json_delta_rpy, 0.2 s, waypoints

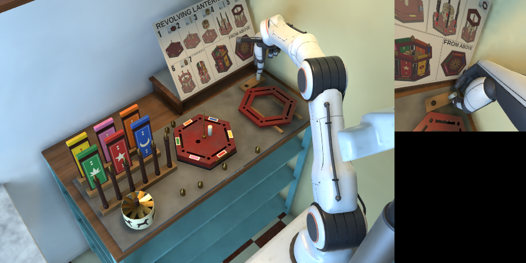R 721 -429 105, 0 0 -100, 70 -71 0, 26, tips 21 43 177, 34 90 178, 9 90 178, -14 57 93, -30 56 85. Base. Camera -92 539 1129, 52 -41 -75, -64 -77 -2

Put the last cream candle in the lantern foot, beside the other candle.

{"arm": {"position": {"x": -0.6, "y": -0.6, "z": -31.9}, "grip": 0.18, "thumb": {"thumb_x": 0.1, "thumb_y": 0.0, "thumb_z": 0.0}, "index": {"index_x": 0.1, "index_y": 0.0, "index_z": 0.1}, "middle": {"middle_x": 0.0, "middle_y": -0.1, "middle_z": -0.1}, "ring": {"ring_x": 0.0, "ring_y": -0.1, "ring_z": 0.1}, "little": {"little_x": 1.1, "little_y": -1.0, "little_z": -0.9}}, "base": {"forward": 0.7, "left": -0.3, "turn_left": 0.0}}
